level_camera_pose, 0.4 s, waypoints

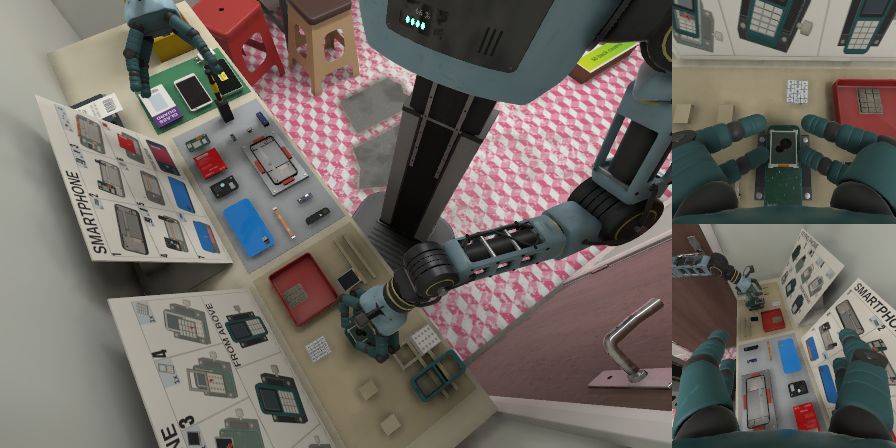R -284 400 480, 33 52 -79, -93 5 -36, 112, tips 19 -66 131, 19 66 131, -19 66 131, -19 -66 131. L 18 671 83, -52 78 -34, -55 0 83, 29, tips 19 23 109, 19 -23 109, -19 -22 109, -19 23 109. Base. Camera 736, -2 90 43, 100 3 0
R429600370533552421407505464112t500500500i500500500m500500500r500500500 L504668271448578466445500583029t500500500i500500500m500500500r500500500 B500500500

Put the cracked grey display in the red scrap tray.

L504675271448578466445500583030t500501500
